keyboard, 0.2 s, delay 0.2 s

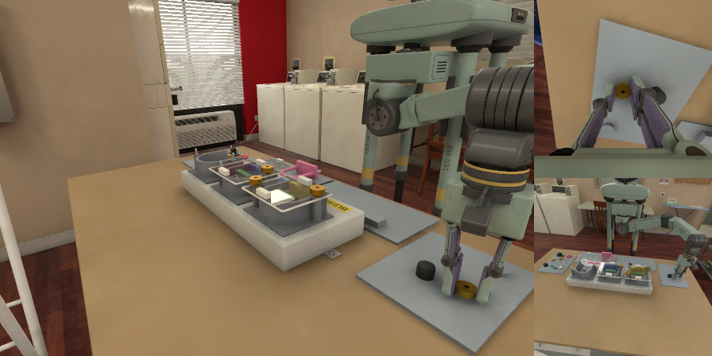R 267 287 341, 0 100 0, -74 0 68, 24. Base. Camera 309, -1 34 94, 100 3 0

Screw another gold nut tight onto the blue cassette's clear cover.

> r13 q1 x10
